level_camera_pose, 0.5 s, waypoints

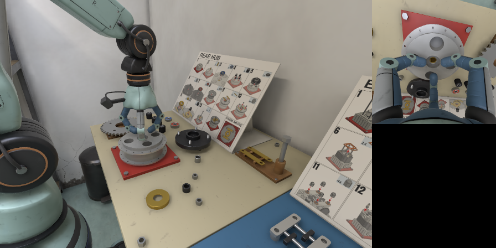R -124 272 508, -2 100 0, -18 0 98, 33, tips 0 -25 133, 21 11 132, -22 12 132. Base. Camera 345, 0 42 91, 100 -1 0
R469568377498600500482500598033t500500500i500500500m500500500 B500500500

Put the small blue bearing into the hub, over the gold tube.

R476570416499600499490501600043t500496501i504503500m497503500
